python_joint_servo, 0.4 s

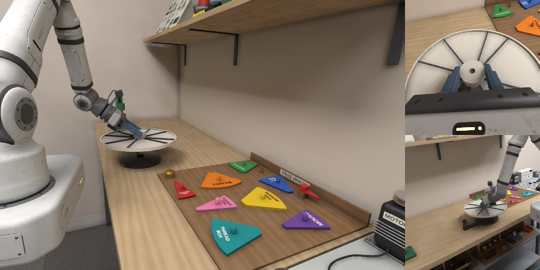R joints -78 35 123 -87 53 -27, 333 426 127, 81 1 -58, 1 -100 -1, 47. Torso joints 512. Camera 315 -546 374, 27 93 -26, 96 -27 3
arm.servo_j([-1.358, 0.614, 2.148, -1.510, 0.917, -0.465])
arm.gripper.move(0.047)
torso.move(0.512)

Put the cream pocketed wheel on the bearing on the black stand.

arm.servo_j([-1.359, 0.629, 2.146, -1.520, 0.918, -0.448])
arm.gripper.move(0.037)
